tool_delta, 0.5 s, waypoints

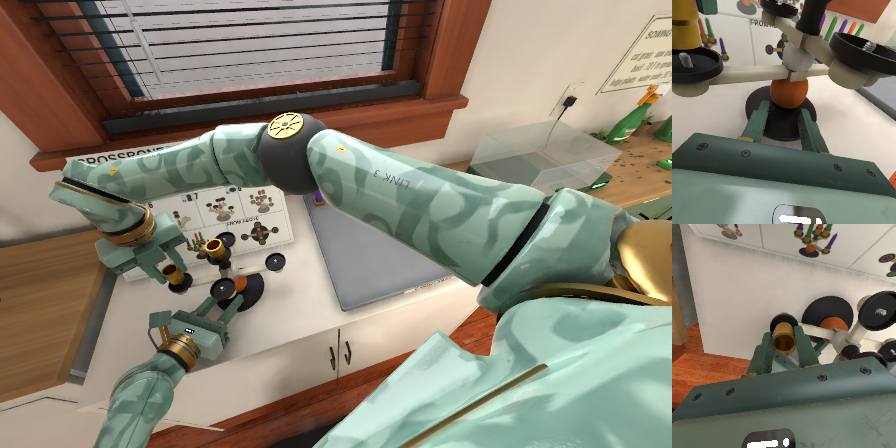R -330 428 261, -1 100 0, 74 1 67, 29. L -244 525 251, 27 30 91, 96 0 -29, 41. Base. Head -37 48. Camera 552, 0 74 67, 100 0 0

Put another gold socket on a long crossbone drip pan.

R500500509500500517494 L492500503499497500499 B500500500 E505501
